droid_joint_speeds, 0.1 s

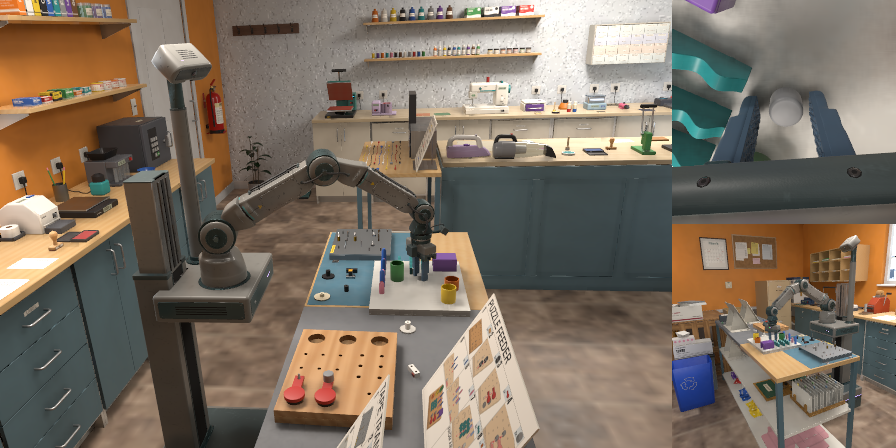R joints -9 55 4 70 -4 55 -18, 690 128 37, 0 -1 -100, 52 -85 0, 38. Torso joints 532. Base. Camera 593 -1512 814, -10 94 -34, 99 9 -4

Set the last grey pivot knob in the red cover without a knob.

[0.00, 0.00, 0.00, 0.00, 0.00, 0.00, 0.00, 0.87, 0.000, 0.000, 0.000, 0.00]
